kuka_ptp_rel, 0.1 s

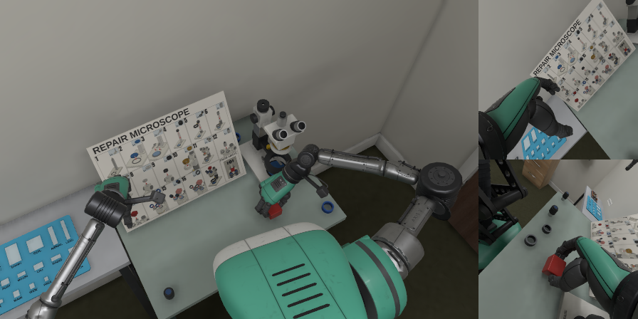R joints 117 77 -117 119 120 -56 -63, 407 -206 51, 1 0 -100, -1 100 0, 38, tips 15 20 124, 23 73 125, 7 73 126, -10 41 57, -22 41 52. L joints 111 63 -72 119 81 -83 41, 502 180 267, 1 1 -100, -97 26 -1, 83, tips 15 2 124, 24 -95 125, 6 -96 125, -10 -40 66, -21 -40 59. Torso joints 178. Base. Camera -44 184 1229, 47 -27 -84, -48 -88 2

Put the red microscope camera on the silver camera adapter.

R: PTP_REL {A1 1.24, A2 1.03, A3 1.13, A4 0.93, A5 -0.71, A6 -0.49, A7 4.00}
R: GRIP(22.6)
L: GRIP(83.4)
